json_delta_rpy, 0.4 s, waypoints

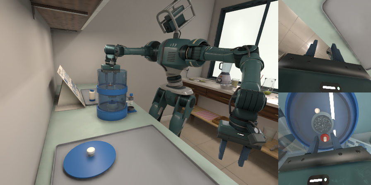R 534 -74 205, 0 -1 -100, 99 -13 0, 39. L 429 617 84, 1 0 -100, 42 -91 1, 46. Base. Camera 913 715 407, -59 -75 -28, -80 60 6

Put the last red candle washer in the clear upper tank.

{"right": {"position": {"x": 0.0, "y": 0.0, "z": 33.7}}}
